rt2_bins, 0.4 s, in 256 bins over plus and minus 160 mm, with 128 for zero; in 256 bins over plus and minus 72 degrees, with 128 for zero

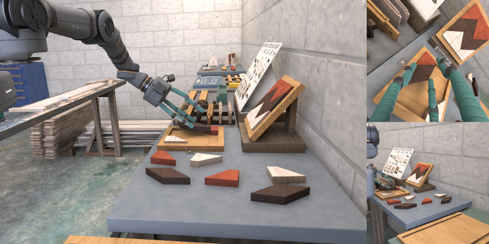R 654 379 67, 74 -30 -60, 56 -22 80, 65. Base. Camera 385 -559 338, 22 93 -28, 97 -25 -4

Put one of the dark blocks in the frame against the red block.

0 129 130 118 128 128 128 131 128 128 128
